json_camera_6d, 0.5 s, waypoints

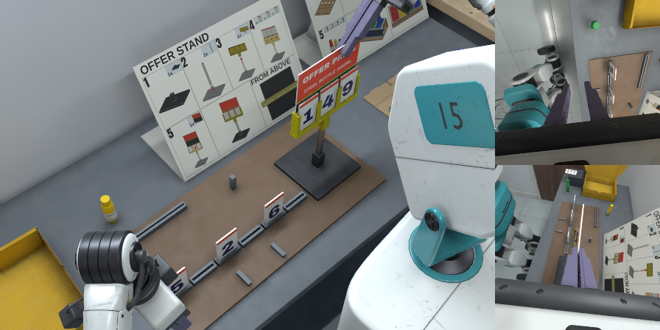R 195 -233 1201, -52 81 27, -67 -58 47, 2. L -112 231 916, 19 48 86, -68 -57 46, 30. Base. Camera 1146, -1 -62 -78
{"right": {"position": [0.195, -0.233, 1.201], "rotation": [-0.535, -0.060, -0.843, -0.670, -0.578, 0.466], "gripper": 0.002}, "left": {"position": [-0.112, 0.231, 0.916], "rotation": [-0.712, 0.668, -0.219, -0.678, -0.570, 0.464], "gripper": 0.030}, "base": [0.000, 0.000, 0.000]}

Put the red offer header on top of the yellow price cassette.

{"right": {"position": [0.195, -0.232, 1.202], "rotation": [-0.538, -0.059, -0.841, -0.670, -0.576, 0.469], "gripper": 0.017}, "left": {"position": [-0.112, 0.231, 0.916], "rotation": [-0.712, 0.668, -0.219, -0.678, -0.570, 0.464], "gripper": 0.030}, "base": [0.000, 0.000, 0.000]}
